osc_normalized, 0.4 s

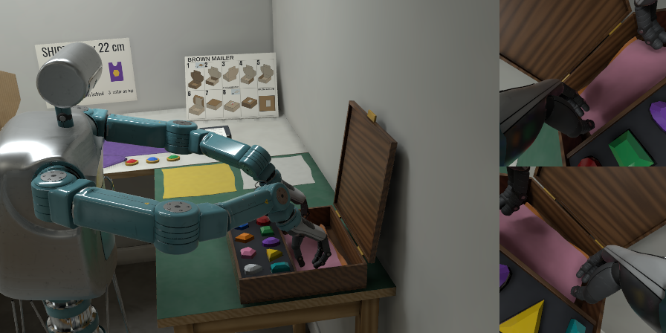R 653 -225 60, -6 0 -100, 100 0 -6, 19, tips 15 30 124, 21 64 125, 4 64 125. L 653 -32 61, -5 0 -100, -100 1 5, 19, tips 15 -30 124, 21 -63 125, 4 -64 125. Base. Camera 342 -1460 899, 13 90 -41, 99 -16 -5

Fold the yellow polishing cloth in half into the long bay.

[0.017, 0.002, 0.087, 0.000, 0.000, 0.000, 0.44, 0.000, -0.021, -0.001, 0.000, 0.029, -0.001, 0.000, 0.028, 0.000, 0.020, -0.001, 0.086, 0.000, 0.000, 0.000, 0.44, 0.000, 0.022, 0.000, 0.000, -0.027, 0.000, 0.000, -0.029, 0.000, 0.000, 0.000, 0.000]
